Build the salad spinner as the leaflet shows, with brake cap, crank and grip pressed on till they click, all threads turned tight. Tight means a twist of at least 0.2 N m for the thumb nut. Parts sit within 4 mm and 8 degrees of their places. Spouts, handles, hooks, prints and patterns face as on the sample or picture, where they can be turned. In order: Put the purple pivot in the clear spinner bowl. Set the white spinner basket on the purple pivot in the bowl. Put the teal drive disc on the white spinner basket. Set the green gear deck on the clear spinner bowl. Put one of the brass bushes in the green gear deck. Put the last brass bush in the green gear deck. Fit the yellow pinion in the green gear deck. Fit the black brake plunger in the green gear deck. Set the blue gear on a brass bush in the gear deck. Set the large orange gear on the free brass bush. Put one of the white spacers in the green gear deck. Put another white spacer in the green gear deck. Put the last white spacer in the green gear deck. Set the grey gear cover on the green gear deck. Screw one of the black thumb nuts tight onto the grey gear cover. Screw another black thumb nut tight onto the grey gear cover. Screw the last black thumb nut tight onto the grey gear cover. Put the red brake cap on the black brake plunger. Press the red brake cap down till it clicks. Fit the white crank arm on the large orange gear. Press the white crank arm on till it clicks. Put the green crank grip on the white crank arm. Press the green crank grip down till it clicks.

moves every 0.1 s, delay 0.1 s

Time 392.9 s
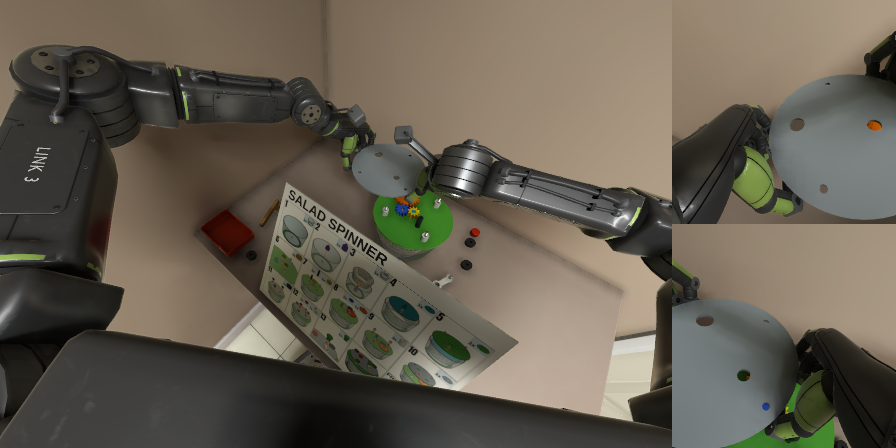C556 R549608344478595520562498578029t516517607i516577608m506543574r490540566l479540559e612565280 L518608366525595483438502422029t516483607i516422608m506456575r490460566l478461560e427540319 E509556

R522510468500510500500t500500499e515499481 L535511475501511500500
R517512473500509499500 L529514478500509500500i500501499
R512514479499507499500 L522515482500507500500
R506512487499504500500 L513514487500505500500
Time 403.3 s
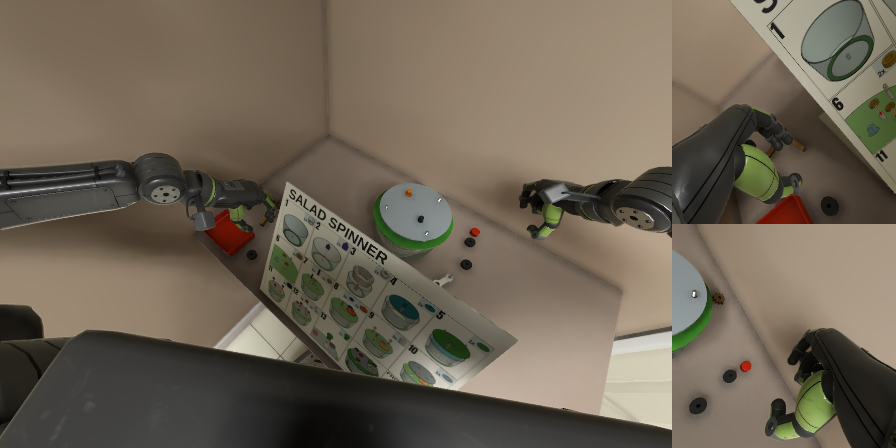C556 R603609325500600500515500599030t516516607i516577608m506544575r490540566l479540559e634553233 L453622329504600497423501437037t515479624i524427626m506427625r490460566l479461560e374548277 E509556

L477538484502500503500
L484533490502500502500
L491524495
L497514497
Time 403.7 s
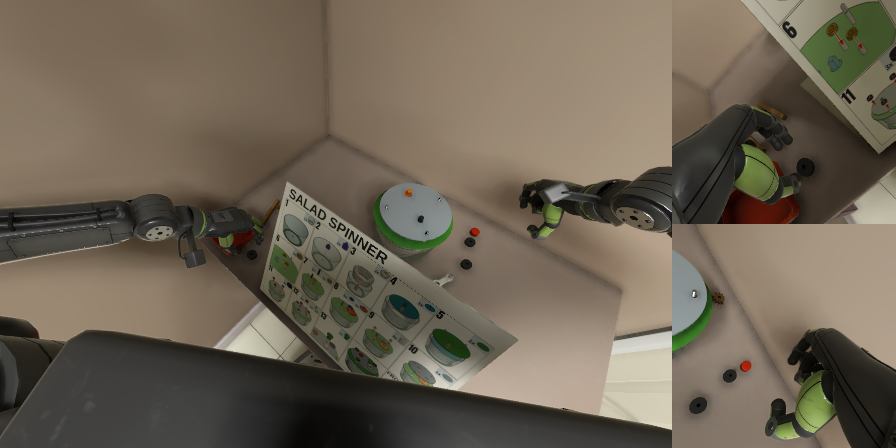C556 R603609325500600500515500599030t516516607i516577608m506544575r490540566l479540559e634553233 L444638323501600500423500437037t515479624i524427626m506427625r490460566l479461560e372552270 E509556

hold
L500500499
hold
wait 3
R500500499 L501499500
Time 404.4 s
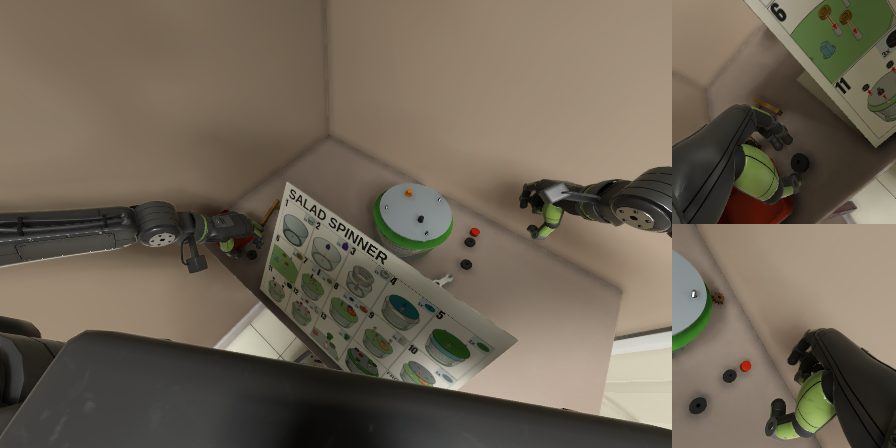C556 R603609325500600500515500599030t516516607i516577608m506544575r490540566l479540559e634553233 L444640323501600500423500437037t515479624i524427626m506427625r490460566l479461560e372553271 E509556

hold
hold
hold
L500504499
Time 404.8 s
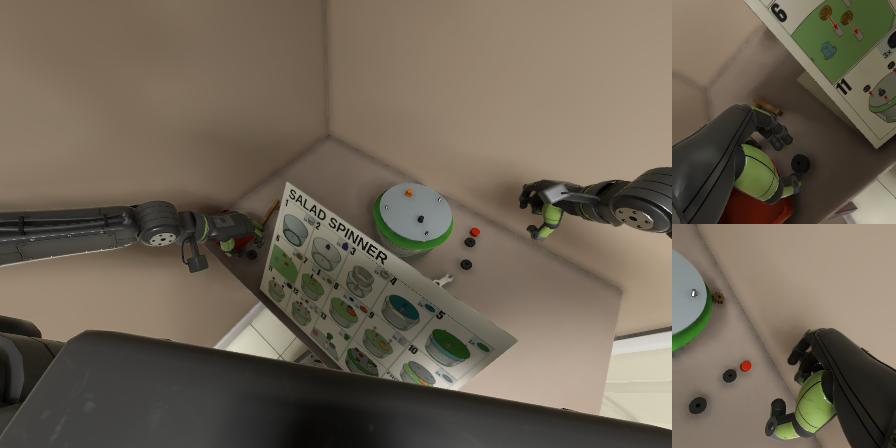C556 R603609325500600500515500599030t516516607i516577608m506544575r490540566l479540559e634553233 L444640323501600500423500437037t515479624i524427626m506427625r490460566l479461560e372553271 E509556

L500510499
L500514498501500501500
L499516499
L500512499
